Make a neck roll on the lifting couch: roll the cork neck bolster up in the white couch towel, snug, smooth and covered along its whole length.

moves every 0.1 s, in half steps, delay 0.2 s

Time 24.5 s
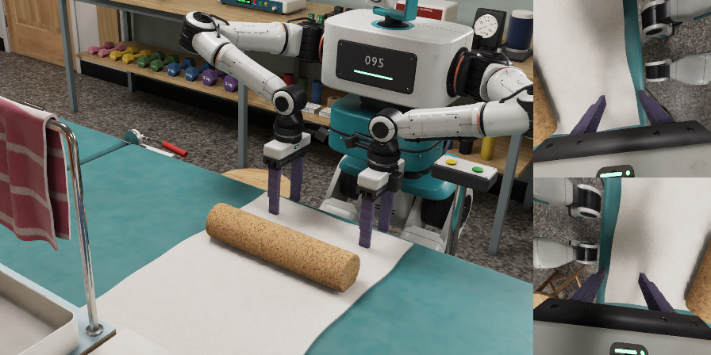C527 R517693598499600499441498419078e463600644 L566693564500600499559501581077e629604529

R500504500 L500506500
L500508500
R500504500 L500510500
R497504497501500498484 L499512497500500500486
R495504491 L494510493
R491504485502500501471 L492508488503500499473
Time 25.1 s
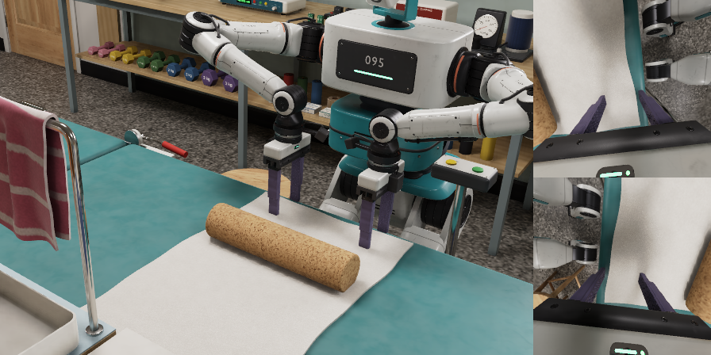C527 R517693598499600498441498419078e463601644 L566694564499600499559502581076e629604529

R487504484 L488508482
R487504484500500500460 L491508485503500499490
R493504491501500498490 L497508492503500497490
R493506491503500499490 L492510488501500498490
R490506487503500499490 L488510482501500498490
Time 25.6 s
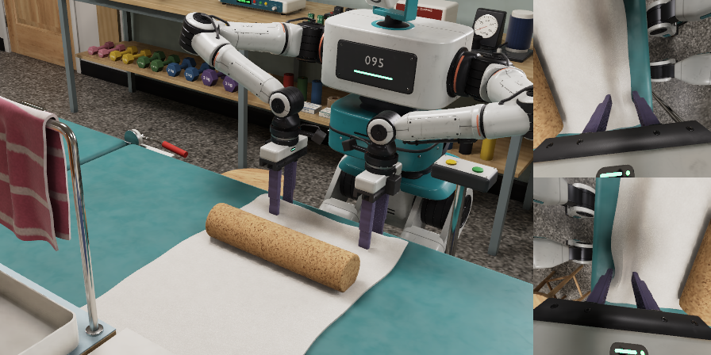C527 R515693595499600498441498419037e463601644 L564693561498600498559502581049e629604529

R487508484500500500490 L490510487503500497490
R489508485500500500490 L492510488503500499490
R490506487501500498490 L491510485500500500490
R493508491501500498490 L494510489500500500490
R497508497500500500493 L501510498501500498490
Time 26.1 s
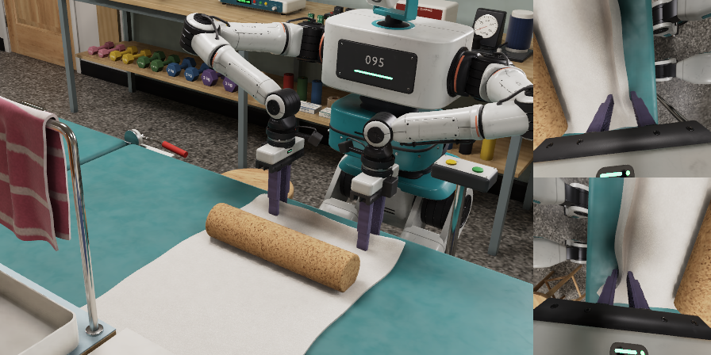C527 R512693591499600498441498419015e464602643 L562693558499600499559502581044e628605529

R498508499500500500494 L503510503503500497490
R500508500502500501495 L502510501503500499490
R498508499 L499510497501500498490
L502510501501500498490
L504510502501500498490
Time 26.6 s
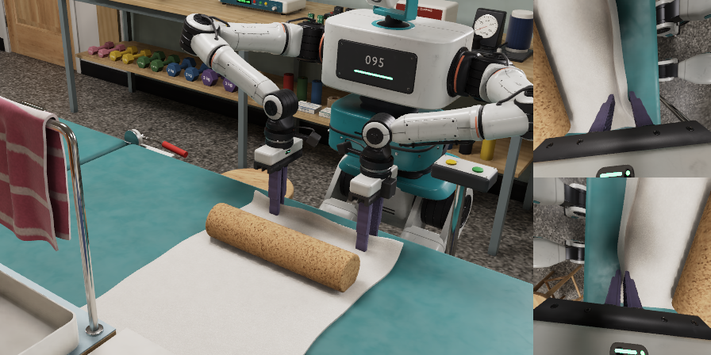C527 R512693591499600499441499419006e464602643 L561693556498600498558503581020e628605529

L502510501503500499475
hold
hold
hold
R498504499501500498500 L502506501503502497500
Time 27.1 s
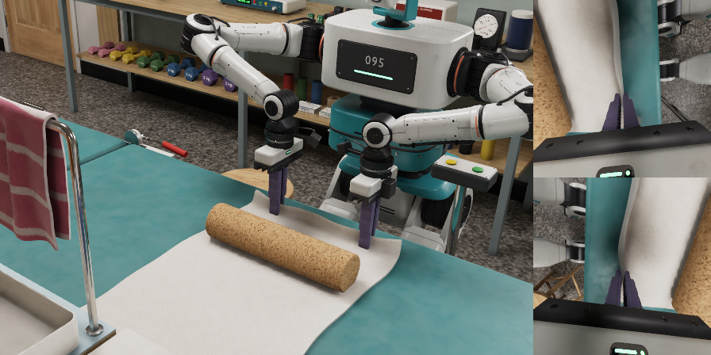C527 R512693591499600499441499419006e464602643 L561693556498600498558503581006e628605529

R500496500 L499498497504502495500
R495472496 L495472491
R491442490 L490442487
R486416483 L486418481
R481408474 L481408472
R467412455 L469410456
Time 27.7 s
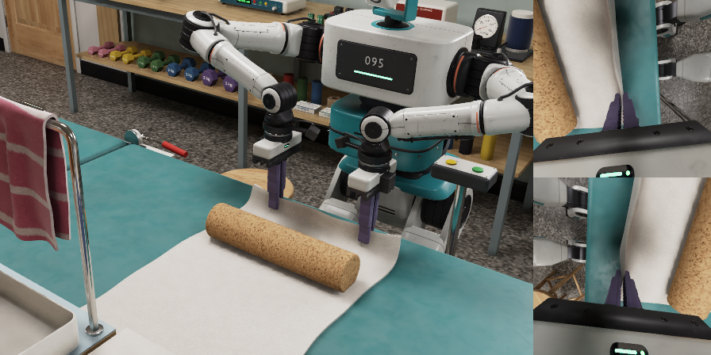C527 R511685589500600499441499419006e463597645 L559685554500600500559500581005e629600530

R453422436e519468482 L455422437e475466509
R441438418 L441438420e459474509
R435456409500500500500 L434456411e447490508
R433486408 L431486407e440506507
R434514411 L435514409e438516508
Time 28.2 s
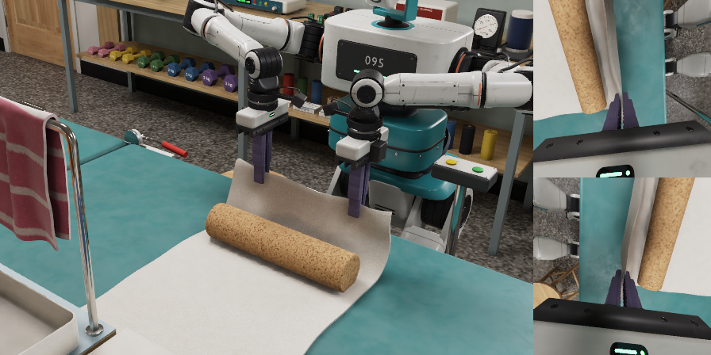C527 R499663573501600500441500419006e468590640 L548664538500600501559499581005e621593532

R441530420 L443532419
R450536433 L451536431
R464534452 L465534450
R476528466 L476528466
R483522478 L484522476
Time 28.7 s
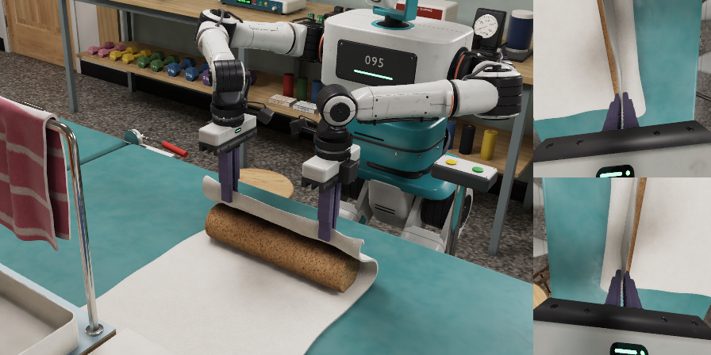C527 R485667554501600501441501419006e475596628 L533667518501600501559498581005e606598534

R489518485 L490518483
R492512492
L499504497
hold
R500500500
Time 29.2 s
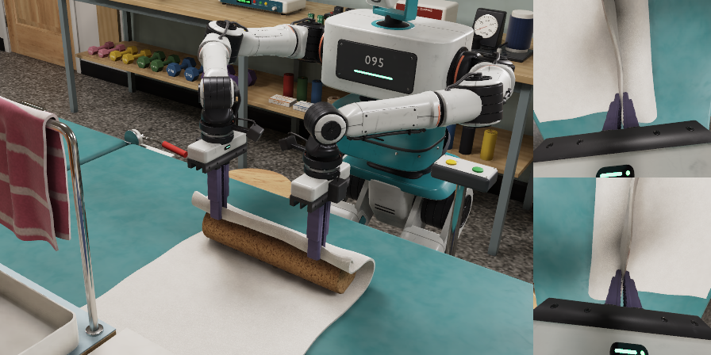C527 R481672548501600500441500419006e478600623 L529672513500600501559500581005e601601535

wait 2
R500500500500500500540 L500502500500498500540
R500500500500500500540 L500502500500500500540
R500500500500500500540 L500502500500500500540
R500500500500500500540 L500500500500500500540
R500500500500500500540 L500500500500500500540
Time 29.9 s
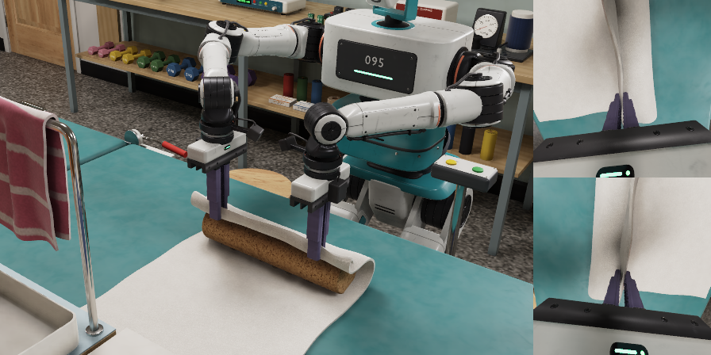C527 R481672548500600500441500419031e478600623 L529672513500600500559500581007e601602535

R500500500500500500540 L500500500500500500540
R500500500500500500540 L500500500500500500540
R500500500500500500540 L500500500500500500540
R500502500500500500540 L500500500500500500530
R500502500500500500530
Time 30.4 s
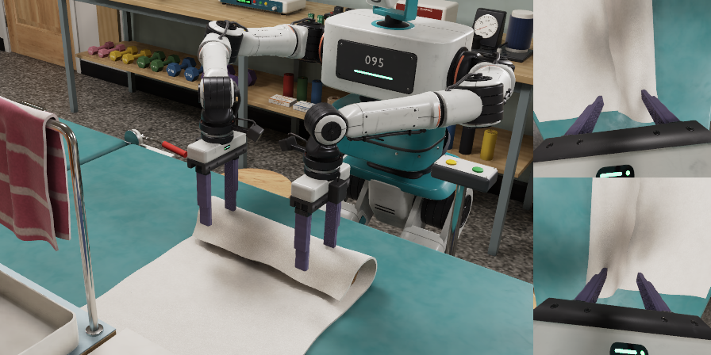C527 R481672548500600500441500419090e478600623 L529672512500600500559500581107e601602535

R500500500
hold
R512500514499500502500 L511500515497500501500
R532502542496500505500 L531502544494500504500
R536510553491500507500 L539510551491500507500
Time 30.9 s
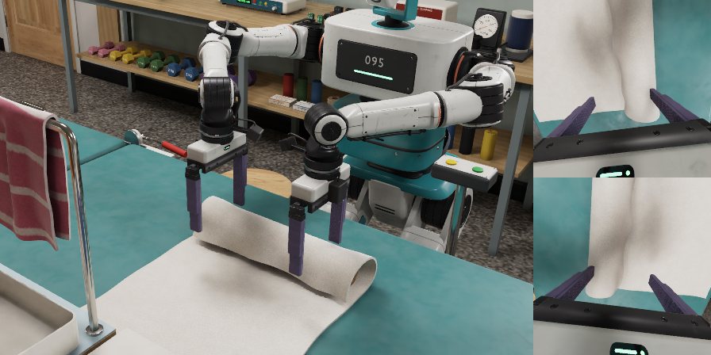C527 R481672548500600500441500419128e478600623 L529672512500600500559500581128e601602535

R527524540485500509500 L527522538487500510500
R514540519485500511500 L514540519484500513500
R504550506484500513500 L504550506484500513500
R500550500485500511500 L500550500486500512500
R499546497485500509500 L496546498487500510500
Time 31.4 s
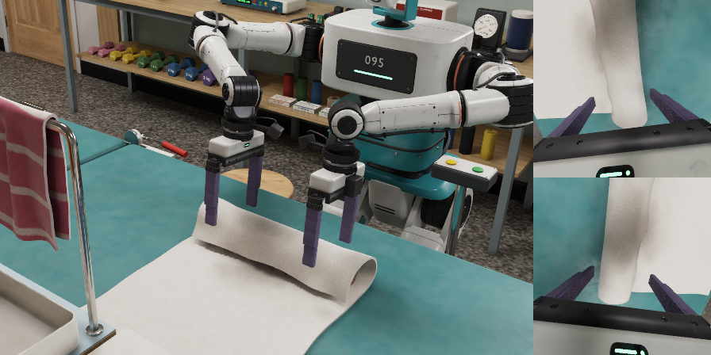C527 R487678557491599488442485420128e469598635 L536679522491599487558515580128e617601531

R499532497491500507500 L499532497491500507500
R500514500 L500514500e504498500
L500502500499500502500
hold
R500500500
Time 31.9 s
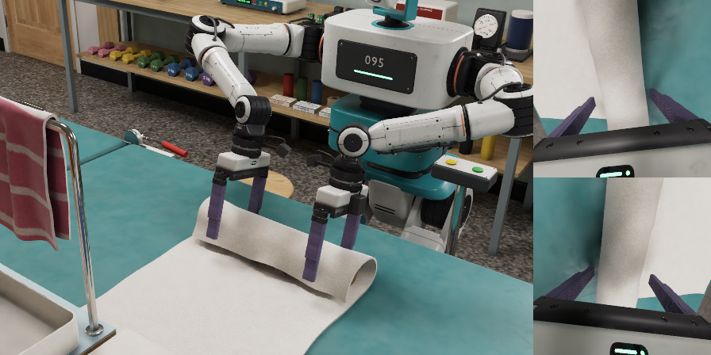C527 R487687557485597479443474422128e467601636 L536687522485597479557526578128e619603530

R500500500498500499460 L500500500500500500460
R500500500498500499460 L500500500500500500460
R500500500500500500460 L500500500500500500460
R500500500500500500460
R500500500500500500475 L500500500500500500463
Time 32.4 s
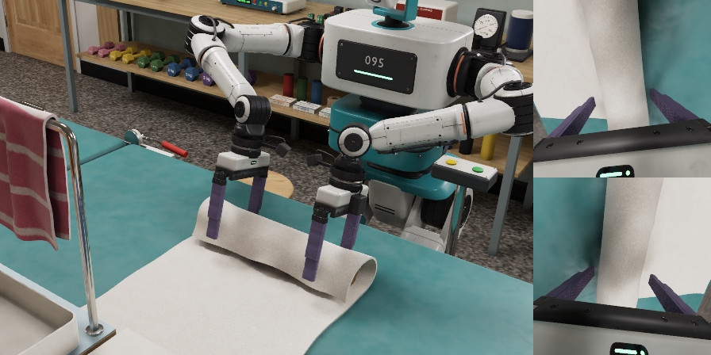C527 R487687557485597478443474422107e467601637 L536687522485597479557526578120e619603530

hold
hold
L500502500500500500500
L500502500
hold
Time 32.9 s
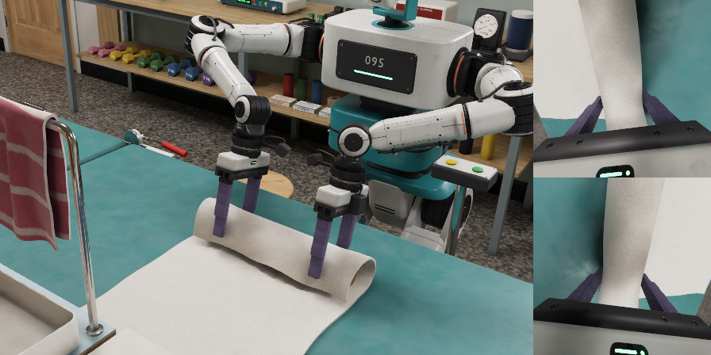C527 R487687557485597479443474422084e467601637 L536687522485597479557526578083e619603530

R506498507505500498500 L506500507503500497500
R517496522512500492500e503492497 L517498522510500491500
R529496539520500485500 L527496538520500485500
R537494551528500481500 L537494551526500481500
R541494557531500478500 L541494557529500478500
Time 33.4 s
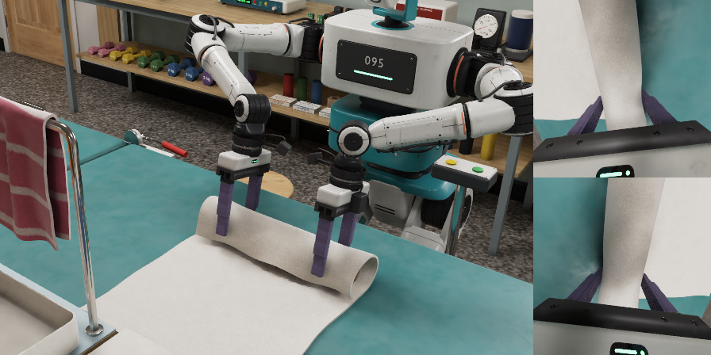C527 R490687560489598484442481421084e467600637 L538687525489598485558519580083e619603530

R543494558531500478500 L543496558531500478500
R541494557531500478500 L541494557531500478500
R543496558532500477500 L541496557529500478500
R543498558530500476500 L541496557529500478500
R542498559531500478500 L541498557531500478500
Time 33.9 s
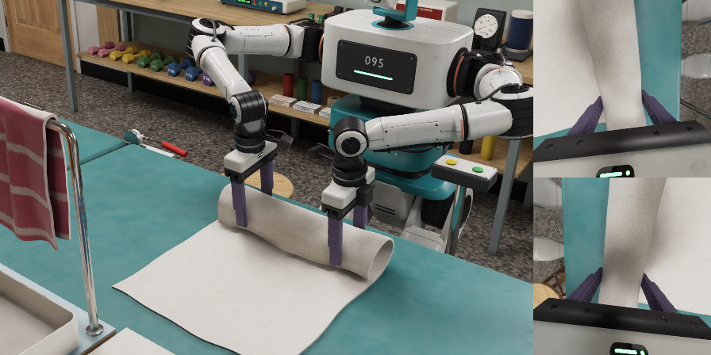C527 R502685577511598515442519421084e468603635 L550686542512598516558480579083e616605530

R543498558531500478500 L543498558531500478500
R543498558532500477500e504520491 L543498558531500478500e493514501
R536498553528500480500 L537500551526500481500
R528500540522500485500 L529500539522500485500
R518502525514500488511 L519502526513500490512
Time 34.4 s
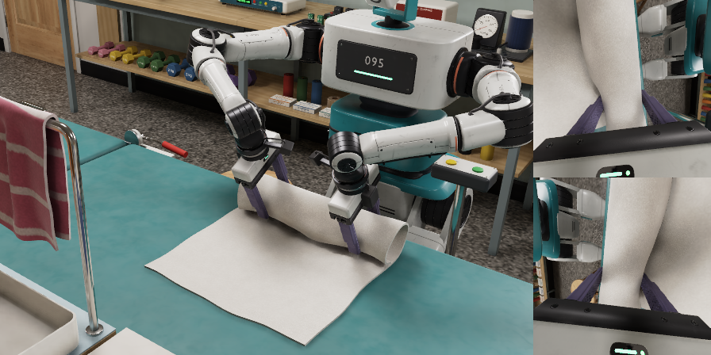C527 R513685592530586541449551430084e469608633 L561685557530586541551449569083e614609530

R508502512
hold
R501500503
hold
hold
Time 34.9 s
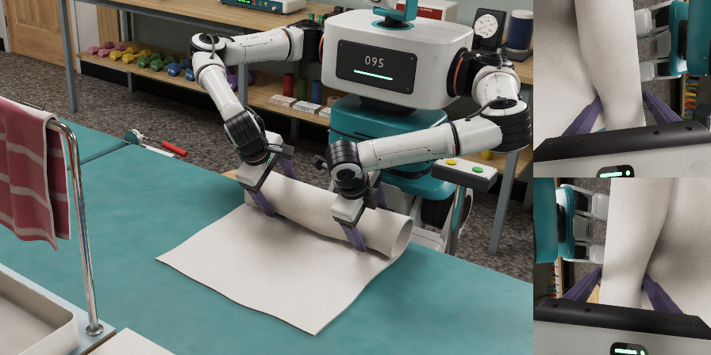C527 R515685595534582546452557433095e469610633 L564685560534582546548443566094e614611530

R490498487497500503507 L490500487496500505507
R476492466487500510500 L476494466487500510500
R459484443477500518511 L457486442478498517512
R449476430470500524500 L447476430468498523500
R445470424466500524500 L445470424465500526500
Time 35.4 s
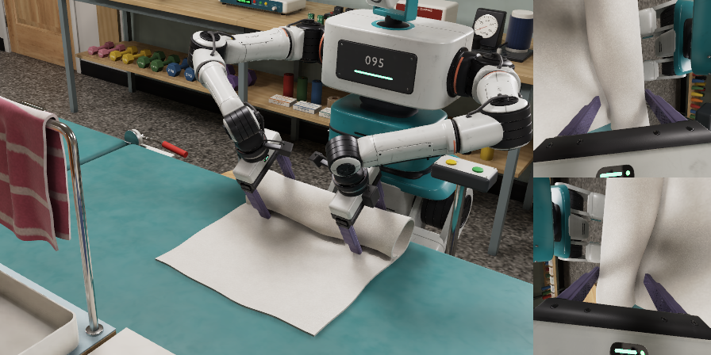C527 R511682589528588539449548429114e469607633 L559683554529587540551451570114e613608531

R444474424465502526500 L444474424463500525500
R446480427465502526500e501462509 L445480424463500525500
R449484430465500526500e501466509 L448484428465500526500
R450490433467500525500 L449488430467498525500
R450492433471500522503 L449492430471498522500
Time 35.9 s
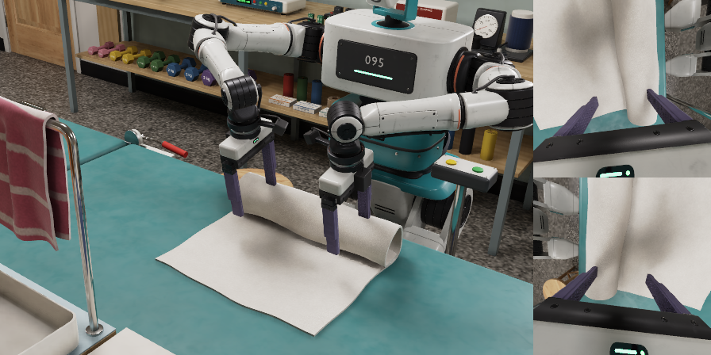C527 R497674570508599511442514420113e470598634 L546675535508599512559486580113e615600531

R458492441478500515503 L455490437478500517500
R469488456488500508503 L467486455487500510500
R485472478494500504476 L483470478493500506476
R503452503 L501452503e511470505
R522456531499500502478 L522456529497500501462
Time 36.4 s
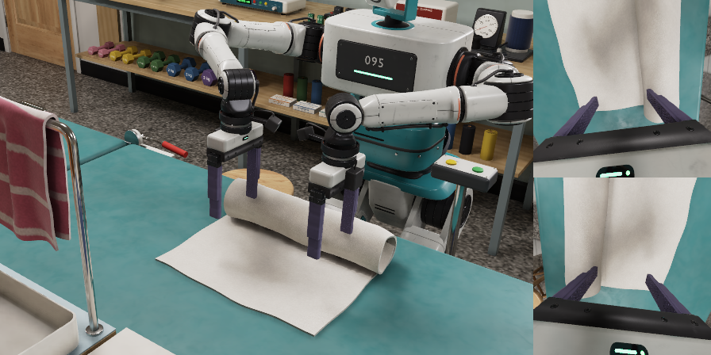C527 R488670558498600496442496419097e471595633 L537670523497600497559504581113e613598532

R541478557 L542480555500500500500
R558498577501500498494e479480543 L556500576503500499477
R569506593503500497500e480482548 L568506595503500497500
R573512603506502496500e482488542 L573510603503500497500
R574522606e484494537 L577520605504500495500
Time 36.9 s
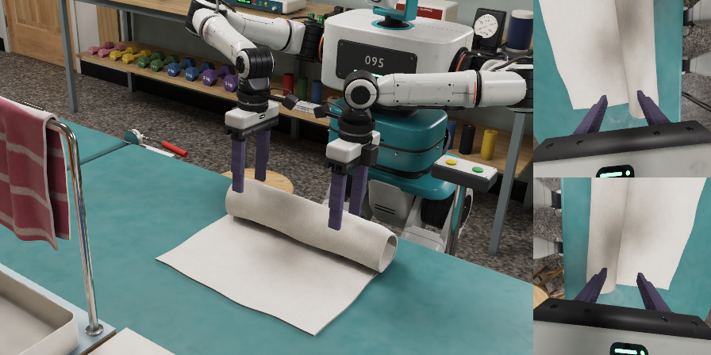C527 R498664571497600496442495419069e468590640 L546665536497600496559505581069e622593532

R571526598504500495500e487500529 L572526596506500496500
R563528586506500496500e493502517 L563528586506500496500
R544520560e498502506 L544520560
R519510528503500497500e499500502 L520510528503500497500
Re500502500
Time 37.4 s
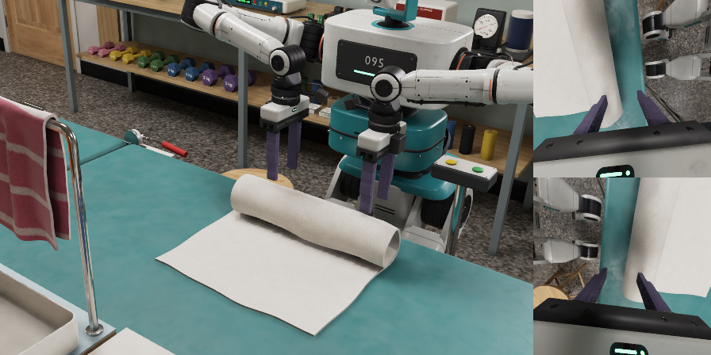C527 R517670598499600499441498419069e464588649 L565671562499600499559501581069e633592531

hold
R502500501
R506486507 L504486506
R513466516 L513466516
R519474526 L519474526
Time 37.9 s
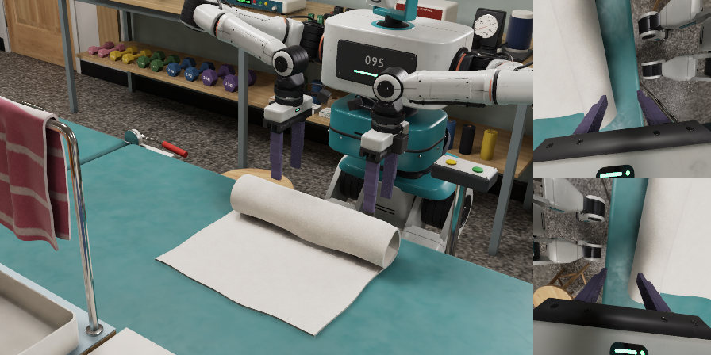C527 R518670599500600500441500419069e464588650 L566671563500600500559500581069e633593531

R522514529 L520514528
R517552522 L517552522
R508570512 L508570512e488526493
R501576503 L501576503e483528493
R498578499 L498578499
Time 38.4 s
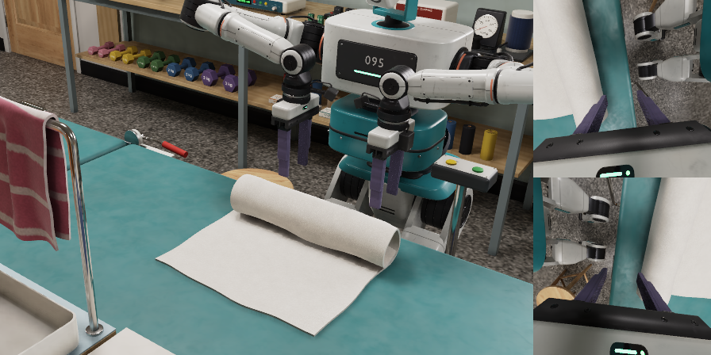C527 R522675605500600500441500419069e464590649 L570676569500600500559500581069e634594531

R499570497 L499568497
R499552497e503522484 L499552497
R495526491 L494528493499500502500
R486502481497500501500 L486502481
R479482473497500503505 L478480471497500503505
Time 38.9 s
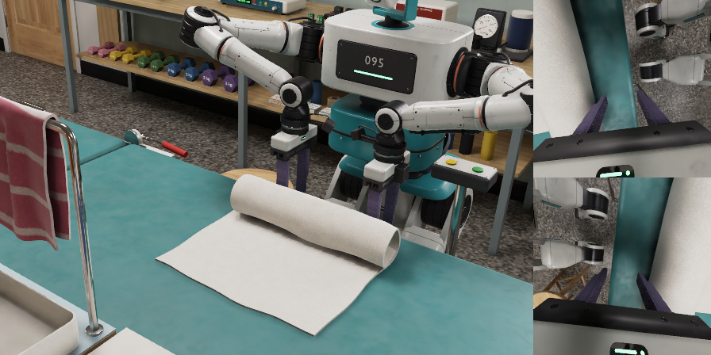C527 R521691604500600500441500419069e464598644 L570691569500600500559500581069e630602529

R475470467496500505500 L476468466494500504500
R474466465494500504508 L476466466494500504509
R474466465494500504500 L474468465494500504500
R473470462493500506504 L473470462491500505504
R472472460491500507500 L470472459491500507500
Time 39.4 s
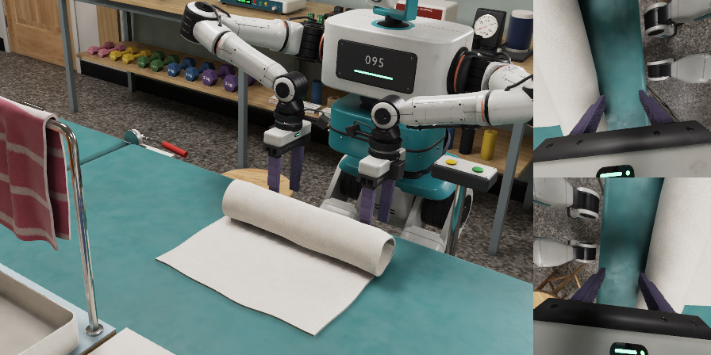C527 R516685596498600496441495419077e464595646 L564685561497600497559504581077e631599530

R467474455488500508504 L468476454490500509504
R463480449488500508500 L463480449490500509500e497488503
R460486446490500509504 L461488444491500507504e490490502
R459490443491500507500 L458494441491500507500
R458496441491500507500 L456500440491500507500
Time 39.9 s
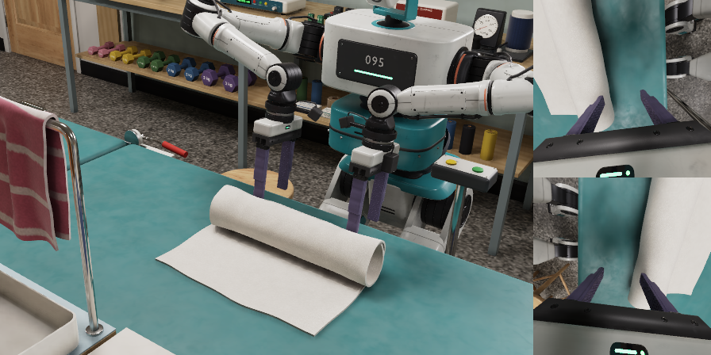C527 R507677584491599486442484420088e464592647 L556677549490599487558516580087e631595531

R456500440492500508500e509498484 L456502440491500505500
R455504437492500508500 L455506437491500505500
R454508435491500507500 L454510435491500505500
R453516436491498505500 L454518435493500506500
R453522436491498505500 L453524436493500506500e474510500
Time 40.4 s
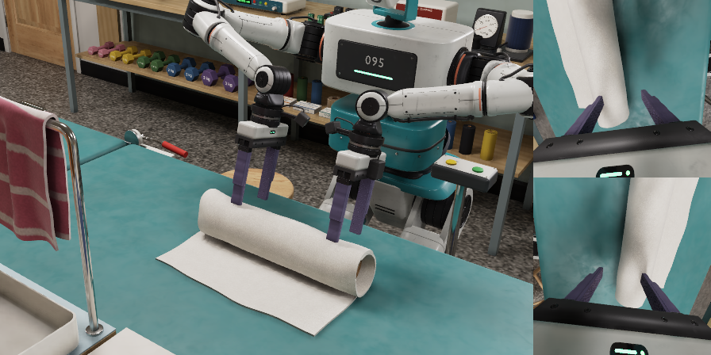C527 R494675566482595476444470423089e466592643 L543675531483595476556530577088e626596531

R460526446493500506500 L459526443493500506500e474512500
R472526460494500504500 L470526459494500504500
R484520476 L484522476
L493514491500500500500
R500510500
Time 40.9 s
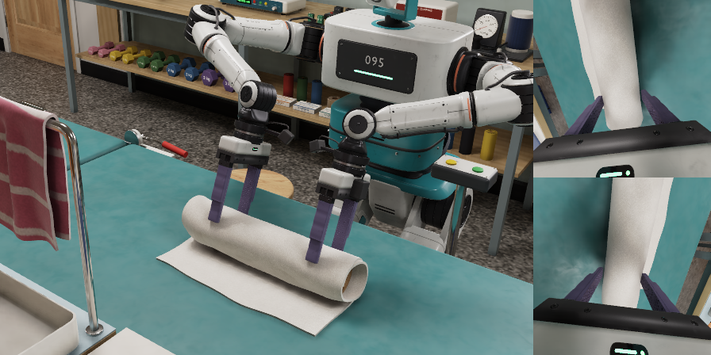C527 R485678553478593469446462425089e467595639 L533678518478593469554538575089e621598530

R501508503
hold
R496500494500500500500 L496500494500500500500
R483488478499500502500 L483488478
R473478462497500503500 L473476462497500503500
R466472453494500504500 L466472453494500504500
